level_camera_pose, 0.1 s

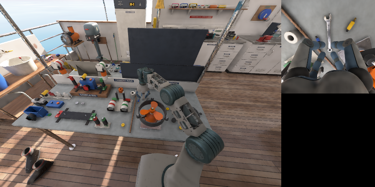R 18 636 593, 0 100 0, 12 0 -99, 31, tips 0 -25 157, 25 0 157, 0 25 157, -25 0 157. Base. Head 9 45. Camera 734, 0 71 71, 100 0 0
R504659398500600500512500401031t500500500i500500500m500500500r500500500 B500500500 E500500

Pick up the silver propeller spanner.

R504662398500600500512501401031t500499500
